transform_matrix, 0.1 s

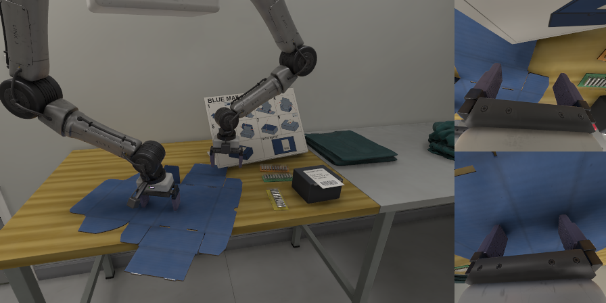R 60 -67 18, -14 12 -98, -66 -75 0, 94. L -4 216 55, 0 0 -100, 58 82 0, 94. Base. Camera 739 -236 480, -78 48 -40, 52 85 -1
right matrix: 0.736 -0.663 -0.137 0.060 -0.651 -0.749 0.123 -0.067 -0.185 -0.001 -0.983 0.018; gripper: 0.094
left matrix: -0.817 0.576 -0.004 -0.004 0.576 0.817 -0.001 0.216 0.002 -0.003 -1.000 0.055; gripper: 0.094
base: 0.000 0.000 0.000

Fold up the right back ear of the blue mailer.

right matrix: 0.732 -0.667 -0.141 0.061 -0.654 -0.745 0.130 -0.068 -0.192 -0.002 -0.981 0.008
left matrix: -0.851 0.525 -0.024 -0.008 0.525 0.851 -0.018 0.221 0.011 -0.028 -1.000 0.048
